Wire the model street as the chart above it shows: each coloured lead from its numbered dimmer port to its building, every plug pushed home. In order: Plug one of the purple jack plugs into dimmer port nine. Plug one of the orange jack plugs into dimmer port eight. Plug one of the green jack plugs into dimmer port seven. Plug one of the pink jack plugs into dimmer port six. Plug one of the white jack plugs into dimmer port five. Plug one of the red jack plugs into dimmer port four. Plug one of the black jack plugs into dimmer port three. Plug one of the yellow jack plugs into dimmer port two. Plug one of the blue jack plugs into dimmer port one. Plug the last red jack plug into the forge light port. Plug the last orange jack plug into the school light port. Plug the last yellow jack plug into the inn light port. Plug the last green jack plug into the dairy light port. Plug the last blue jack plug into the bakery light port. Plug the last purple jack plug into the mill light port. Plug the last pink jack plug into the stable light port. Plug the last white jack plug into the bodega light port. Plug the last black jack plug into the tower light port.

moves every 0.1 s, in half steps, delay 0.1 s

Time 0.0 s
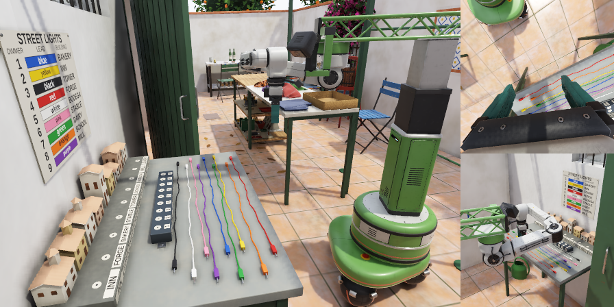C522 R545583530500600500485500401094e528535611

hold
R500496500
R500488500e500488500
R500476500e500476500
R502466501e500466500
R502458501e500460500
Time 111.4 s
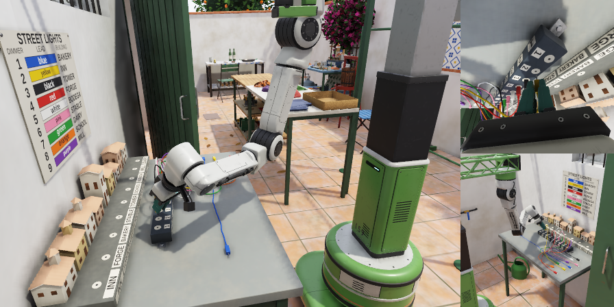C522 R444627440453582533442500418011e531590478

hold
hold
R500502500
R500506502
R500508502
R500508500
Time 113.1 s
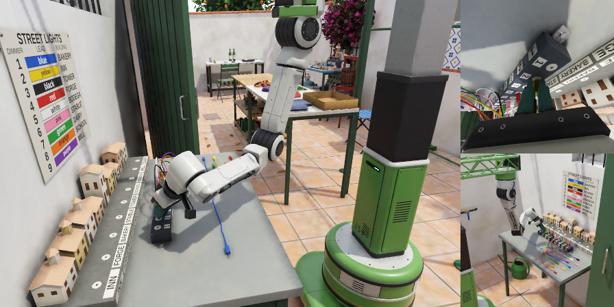C522 R444632440452581534442500418011e531590478

hold
R502506500
R502500500
hold
R502498500
hold
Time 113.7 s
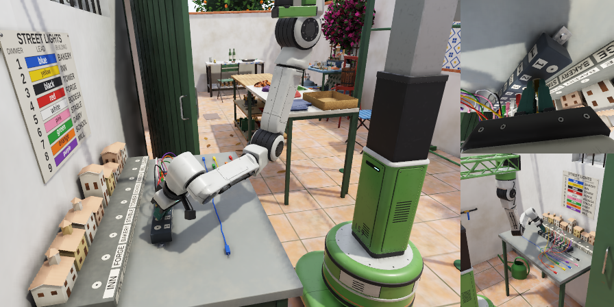C522 R443632440453582533442500418011e531590478

hold
R502498500500500500510
hold
hold
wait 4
R500500500
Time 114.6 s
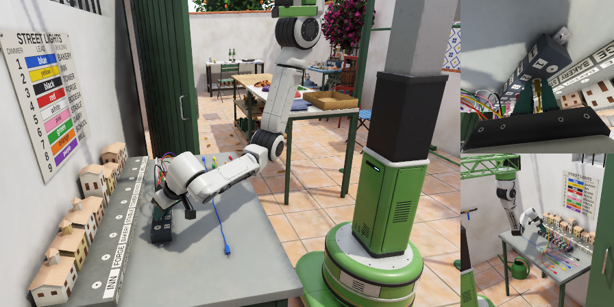C522 R444632440453581533442500418021e531590478

R504484497
R513454492
R522426486496504501500
R530410483490510502500
R540410482481518505500
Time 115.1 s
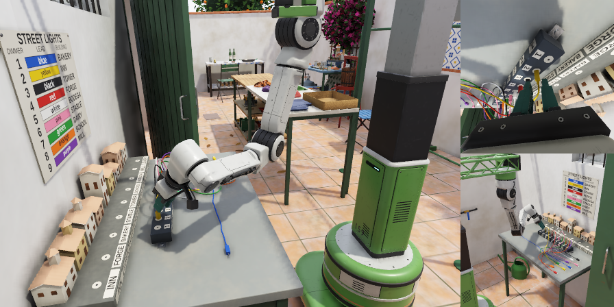C522 R447621438453582532441498419021e531590477

R550420484469526507500
R563438486461528506500
R573460488455528507500
R580484491452526506500
R578500494452522502500
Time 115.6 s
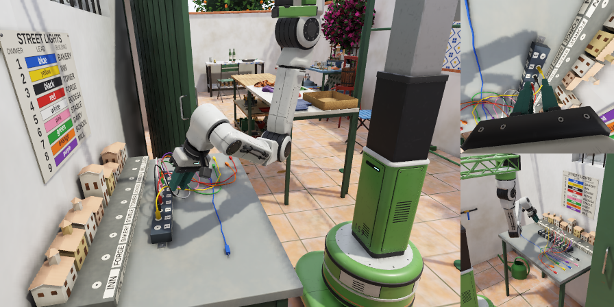C522 R465604434453588511424467443021e542593481

R574512492449516498500
R570520493448512494500
R564526492448508490500
R557532491449502486500
R549536490450498480500
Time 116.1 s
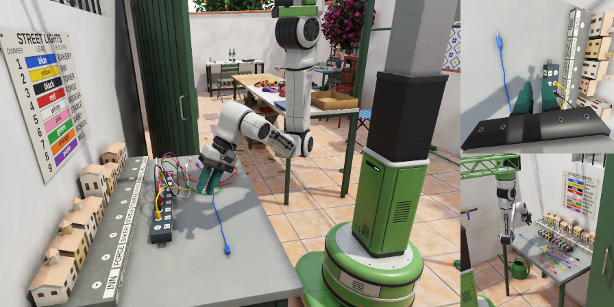C522 R482609432458588478418453469021e560595492

R541538489451496475500
R535540488455496473500
R528540487457494470500
R520538487460492466500
R516538487463490461500
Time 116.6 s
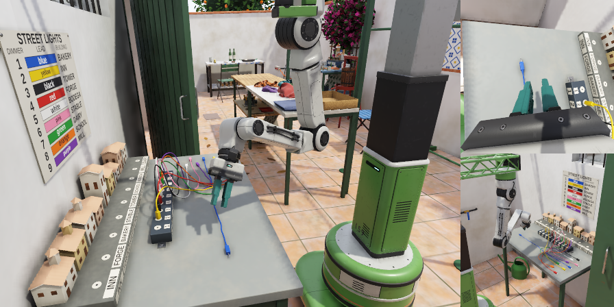C522 R491620428480578441408465484021e576593500

R512538488465490459500
R510540486469490456500
R508542485474492462500
R505544483481494471500
R506536487489496483500
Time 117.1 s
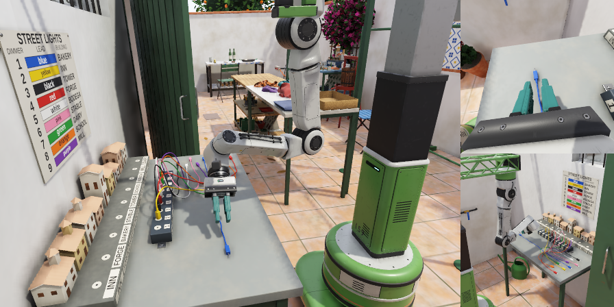C522 R494631425511560421402495483021e570594497

R501518494497498492500
hold
hold
hold
R505504483
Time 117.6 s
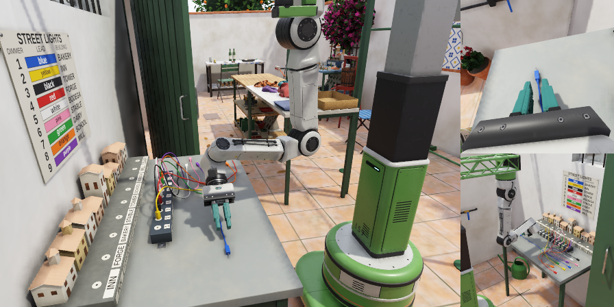C522 R494634423515557419402500482021e567594496

R509508466500498500500
R508514460
R506518463
R505518469
R504520477
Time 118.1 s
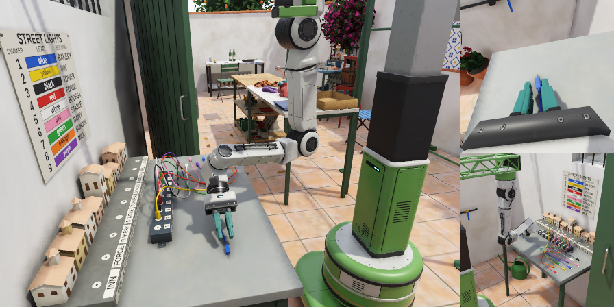C522 R496638414516557419402500481021e565595495

R504520487
R503518491
R501510496
hold
hold
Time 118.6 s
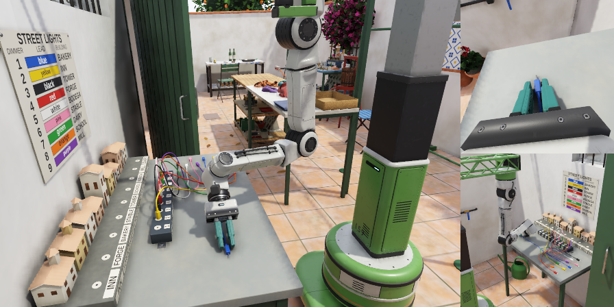C522 R497642412516557419402500481021e564595495

R500500500500500500479
hold
hold
R500498500
hold
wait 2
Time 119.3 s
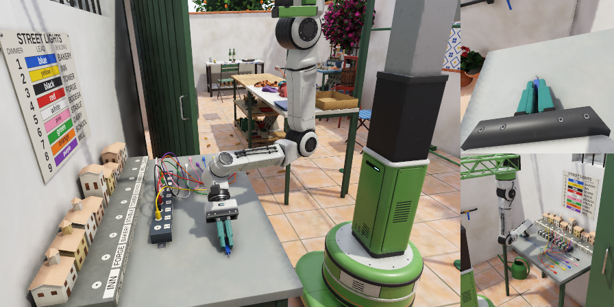C522 R497642412516557419402500481011e564595495

hold
R497468507503496506500
R494436511508492513500
R486418514516486524500
R478416516524480535500
R467418520529480540500
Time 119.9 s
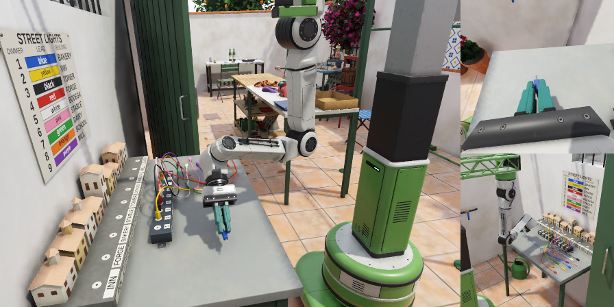C522 R494626415512568428405486471011e563595495

R458424519531482542500
R453434520533486541500
R446444519535488541500
R440452518537492541500
R434460519539496540500
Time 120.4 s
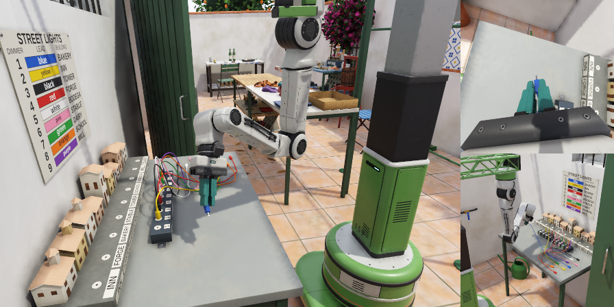C522 R480610420490587452420465452011e551595489

R430472519541500538500
R428480520544504533500
R426492518547510529500
R428504516549514525500
R431516513550516518500
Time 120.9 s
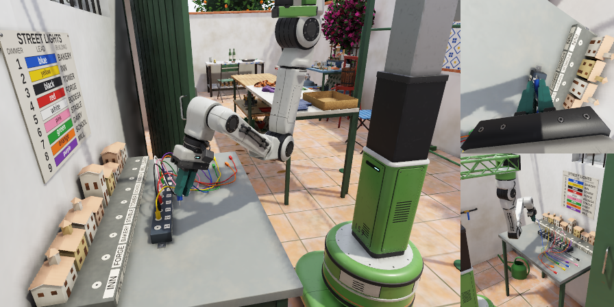C522 R462606425463592491427465441011e538592480

R437526512552518510500
R445534509551520502500
R455540507550520496500
R464546506545520493500
R472548504537516490500
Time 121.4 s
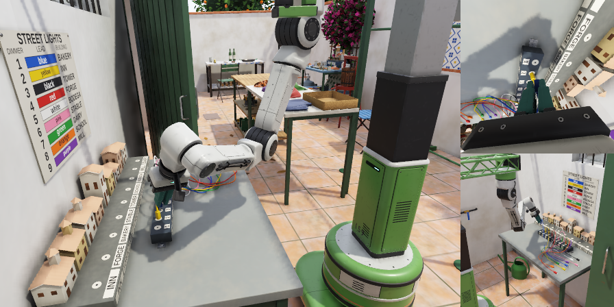C522 R449614427463586535418489443011e525586469

R482546503521508493500
R490544502508502497500
R496540501
R498532500
R500518500
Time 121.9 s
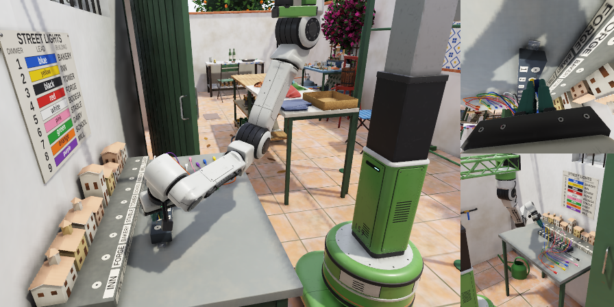C522 R445626428469582549415500447011e518581462

R500506502
hold
hold
hold
R500502500
R500506500
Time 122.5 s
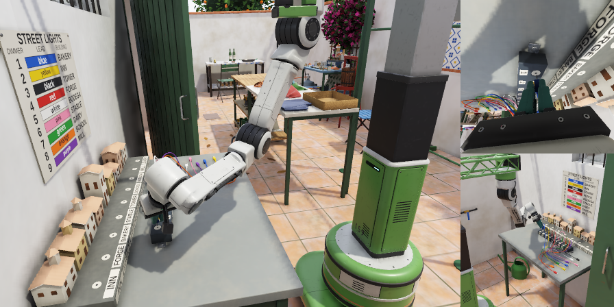C522 R445627428469582549415500447011e518581462

R500508500
R500508500
R502510500
R502508500
R502508500
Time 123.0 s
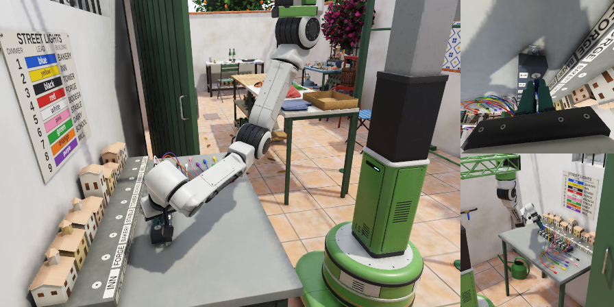C522 R445629428469581549415500447011e518581462

hold
hold
R502512498
R502520498
R502522498498500498500
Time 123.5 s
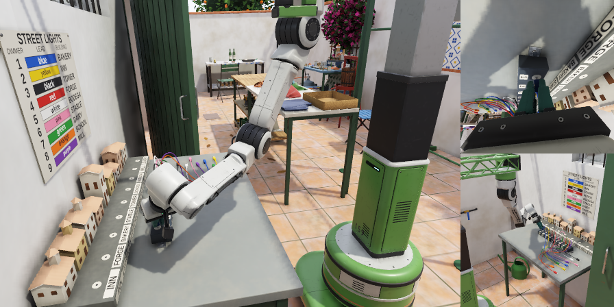C522 R445631428469581550415500447011e518581462

R502522498
R502522498
R502512498
R502506498
R502500500
R502498500
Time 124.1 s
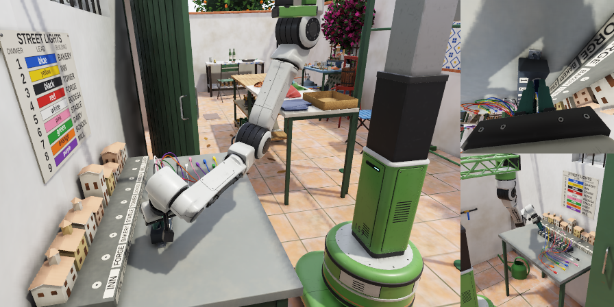C522 R445632428469581550415500448011e518581462

hold
hold
R502498498500500498510
hold
hold
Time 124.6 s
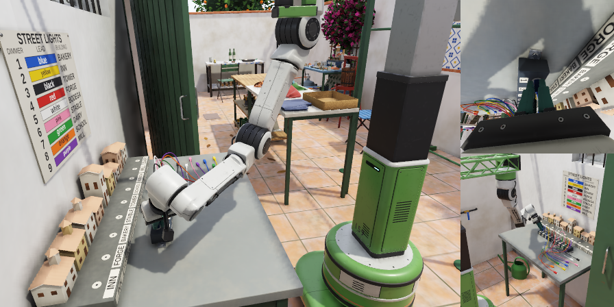C522 R445632428470582549415500447011e518581462

hold
hold
hold
R503484495
R508454489
R516428487501494504500
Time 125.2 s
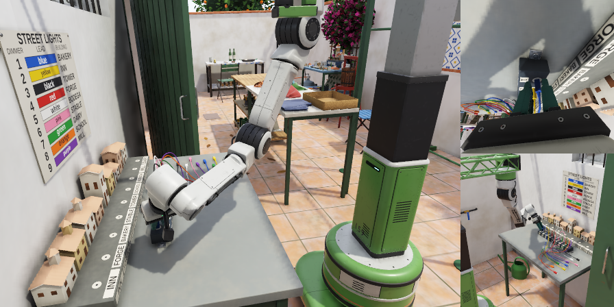C522 R446630427470582549415500447021e518581461

R523414494504486510500
R528422510510474513500
R531436529517462516500
R536454547525458514500
R538468561530458511500
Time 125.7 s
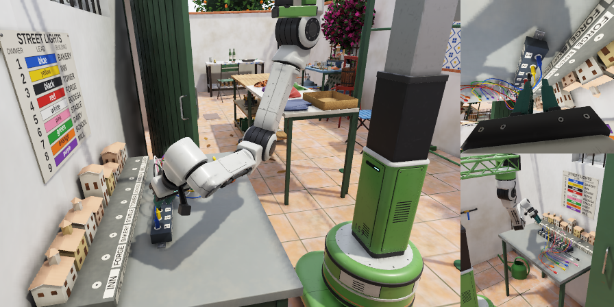C522 R452610430451574546429497429021e528588471

R537478569537460504500
R538484575540462498500
R538490575543466491500
R537494577544470487500
R535496577546474483500
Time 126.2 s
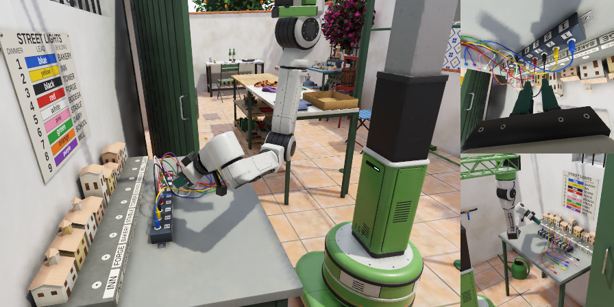C522 R462605448436560548458525413021e549594485

R532496576545476477500
R532498572542478473500
R529500570540480471500
R531500570539482467500
R529500570539482465500
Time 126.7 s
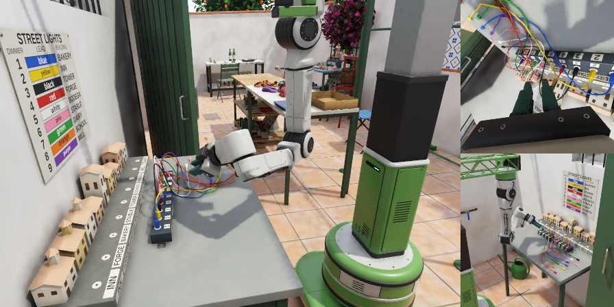C522 R471605468438555556487564424021e564595493

R529502568537482464500
R527502567534482462500
R527502567534482462500
R527504567532482460500e540492510
R527506569532482458500
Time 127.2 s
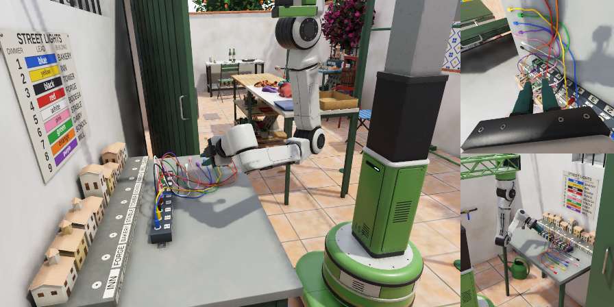C522 R478606486446555564525583450021e575593497

R527506569530482459500
R527506569528482459500
R527506569528482457500
R528508571527482455500
R528512573525482455500
